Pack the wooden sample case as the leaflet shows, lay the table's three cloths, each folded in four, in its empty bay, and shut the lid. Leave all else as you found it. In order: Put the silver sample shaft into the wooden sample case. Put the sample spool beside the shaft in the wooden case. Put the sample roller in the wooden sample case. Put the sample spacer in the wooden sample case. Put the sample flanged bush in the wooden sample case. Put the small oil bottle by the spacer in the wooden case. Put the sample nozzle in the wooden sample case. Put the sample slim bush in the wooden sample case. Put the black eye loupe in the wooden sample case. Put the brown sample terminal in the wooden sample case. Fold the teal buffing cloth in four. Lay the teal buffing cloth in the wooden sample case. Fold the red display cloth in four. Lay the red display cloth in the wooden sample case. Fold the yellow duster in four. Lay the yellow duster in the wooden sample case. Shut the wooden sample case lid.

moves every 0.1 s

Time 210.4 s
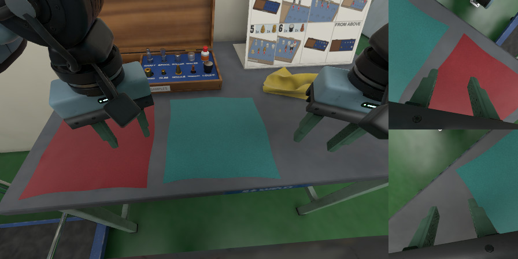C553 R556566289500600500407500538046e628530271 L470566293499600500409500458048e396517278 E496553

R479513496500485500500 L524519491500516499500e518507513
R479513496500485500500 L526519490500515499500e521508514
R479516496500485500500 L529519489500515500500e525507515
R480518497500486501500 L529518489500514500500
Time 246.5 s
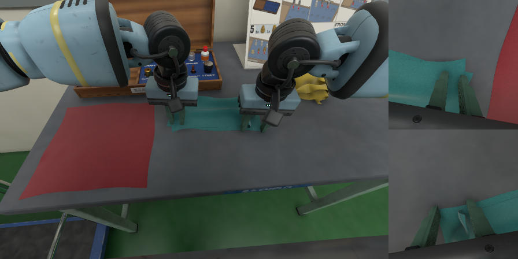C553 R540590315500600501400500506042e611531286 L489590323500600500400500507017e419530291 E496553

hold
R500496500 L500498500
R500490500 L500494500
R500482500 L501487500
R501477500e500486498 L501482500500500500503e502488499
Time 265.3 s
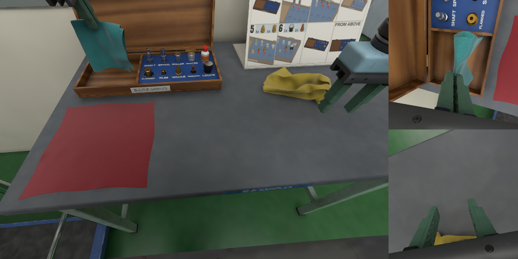C553 R576566309500600500400500503045e634527262 L438544366500594533496533406003e403512280 E496553

L485499535506492500500
L487499530506493500500
L489500524505494500500
L492500517503495500500
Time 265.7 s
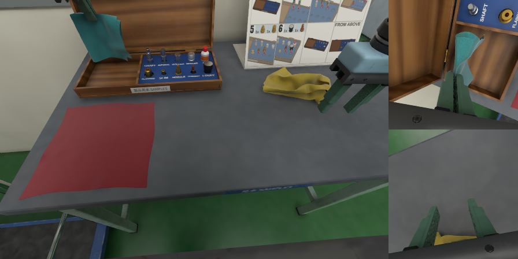C553 R576566309500600500400500503045e634527262 L432544377497592539505539408003e411513284 E496553

L495500512502497500500
L498500506
hold
L500500500501500500500
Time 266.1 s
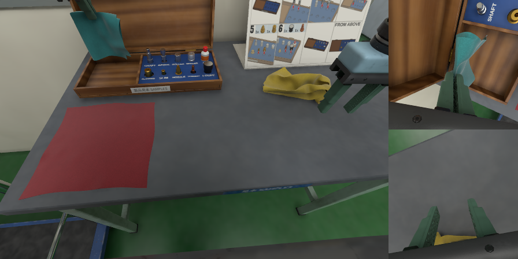C553 R576566309500600500400500503045e634527262 L431545380497592540507540409003e415514285 E496553

hold
hold
hold
hold
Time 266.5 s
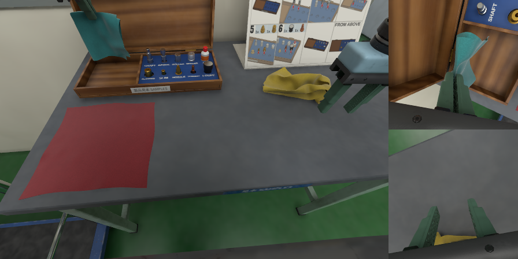C553 R576566309500600500400500503045e634527262 L431545380497591541507541409003e414514285 E496553

hold
hold
L500500502
L500501504502500500500
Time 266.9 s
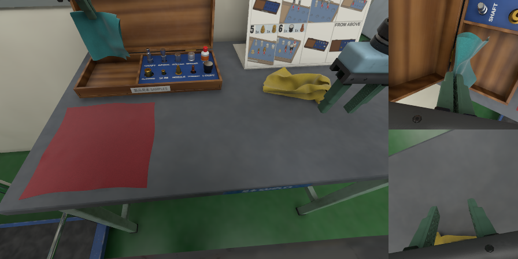C553 R576566309500600500400500503045e634527262 L431544380497591541507541409003e414514285 E496553

L500503506503500500500
L498504508504500500500
L498505511505500500500
L498506513507500500500
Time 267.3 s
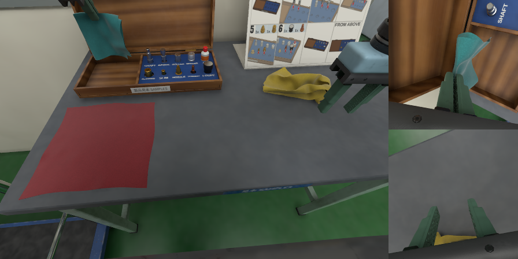C553 R576566309500600500400500503045e634527262 L431546383497589546507546412003e414515286 E496553

L498507514508500501500
L497507514508500501500
L498508512507500501500
L499509508507500500500
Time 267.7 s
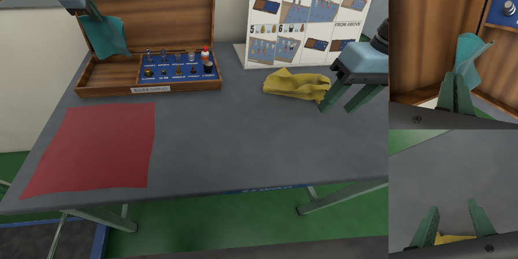C553 R576566309500600500400500503045e634527262 L430550390495582556506557418003e412518286 E496553

L500511502506500500500
L500513496
L501515491502500500500
L501516489503500500500
